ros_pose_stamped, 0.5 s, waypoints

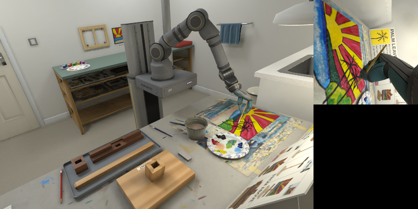R 498 166 66, 19 -42 -89, 91 42 0, 0, tips 13 35 105, 17 44 105, 3 46 106. Base. Camera 895 -626 551, -74 50 -45, 59 80 -10
pose: {position: {x: 0.4982, y: 0.1659, z: 0.0657}, orientation: {x: 0.524, y: 0.817, z: -0.130, w: 0.200}}
gripper: {position: 0.0000}
thumb: {thumb_x: 0.0133, thumb_y: 0.0349, thumb_z: 0.1047}
index: {index_x: 0.0172, index_y: 0.0445, index_z: 0.1046}
middle: {middle_x: 0.0033, middle_y: 0.0461, middle_z: 0.1058}
base: {forward: 0.0000, left: 0.0000, turn_left: 0.000}

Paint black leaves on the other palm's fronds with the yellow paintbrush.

pose: {position: {x: 0.5028, y: 0.1556, z: 0.0583}, orientation: {x: 0.531, y: 0.813, z: -0.132, w: 0.199}}
thumb: {thumb_x: 0.0118, thumb_y: 0.0404, thumb_z: 0.1028}
index: {index_x: 0.0170, index_y: 0.0422, index_z: 0.1038}
middle: {middle_x: 0.0040, middle_y: 0.0415, middle_z: 0.1032}
base: {forward: 0.0001, left: -0.0002, turn_left: -0.001}
